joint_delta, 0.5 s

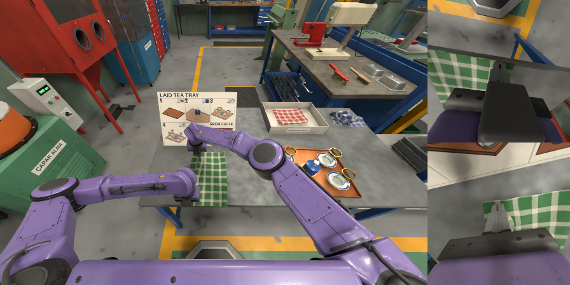R joints 86 -15 59 40 83 74 36, 589 84 817, 16 0 -99, -2 -100 -1, 2. L joints 61 45 90 127 -87 -103 -66, 332 103 815, 1 -1 -100, 2 100 -1, 3. Torso joints 755. Base. Head 0 50. Camera 126 0 1466, 64 0 -77, 0 -100 0

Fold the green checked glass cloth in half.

R498500500502500500500502 L499500497502498501504501 B500500500
